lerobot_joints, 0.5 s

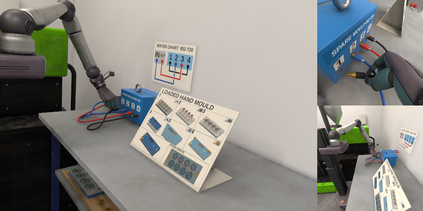R joints -42 73 -18 84 141 -34 -17, 569 138 63, 33 9 -94, 8 -100 -6, 0, tips 15 37 124, 16 57 125, 7 45 63, -10 43 55, -22 42 51. Torso joints 903. Base. Camera -128 -1103 464, 62 74 -24, 78 -62 11
{"j1.pos": -41.8, "j2.pos": 73.3, "j3.pos": -17.8, "j4.pos": 84.0, "j5.pos": 141.1, "j6.pos": -33.9, "j7.pos": -16.8, "grip.pos": 0, "thumb_x.pos": 14.8, "thumb_y.pos": 37.1, "thumb_z.pos": 124.1, "index_x.pos": 16.3, "index_y.pos": 56.7, "index_z.pos": 125.2, "middle_x.pos": 6.8, "middle_y.pos": 45.4, "middle_z.pos": 62.7, "ring_x.pos": -9.8, "ring_y.pos": 42.6, "ring_z.pos": 55.5, "little_x.pos": -22.2, "little_y.pos": 42.1, "little_z.pos": 50.9, "t1.pos": 903.0, "forward.pos": 0.0, "left.pos": 0.0, "turn_left.pos": 0.0}

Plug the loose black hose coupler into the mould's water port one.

{"j1.pos": -37.1, "j2.pos": 74.0, "j3.pos": -13.1, "j4.pos": 78.5, "j5.pos": 141.1, "j6.pos": -41.3, "j7.pos": -19.2, "grip.pos": 0, "thumb_x.pos": 16.5, "thumb_y.pos": 51.2, "thumb_z.pos": 119.5, "index_x.pos": 18.0, "index_y.pos": 43.7, "index_z.pos": 121.2, "middle_x.pos": 6.8, "middle_y.pos": 45.5, "middle_z.pos": 62.7, "ring_x.pos": -10.0, "ring_y.pos": 42.1, "ring_z.pos": 55.7, "little_x.pos": -21.6, "little_y.pos": 41.3, "little_z.pos": 51.2, "t1.pos": 902.6, "forward.pos": 0.0, "left.pos": 0.0, "turn_left.pos": 0.0}
